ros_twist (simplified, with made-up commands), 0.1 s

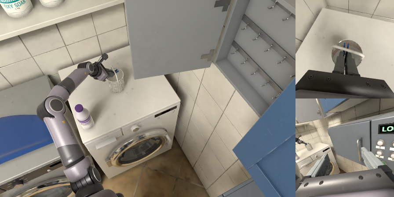R 289 -336 264, 71 70 -7, 70 -72 -5, 94. L 331 781 143, 58 25 -78, 18 -97 -17, 10. Camera 193 -30 1136, 21 49 -85, 90 -43 -2

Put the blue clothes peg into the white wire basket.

right_twist: {linear: {x: 0.000, y: 0.000, z: 0.000}, angular: {x: 0.00, y: 0.00, z: 0.00}}
right_gripper: {position: 0.094}
left_twist: {linear: {x: 0.011, y: 0.004, z: -0.039}, angular: {x: -0.10, y: 0.23, z: 0.07}}
left_gripper: {position: 0.000}
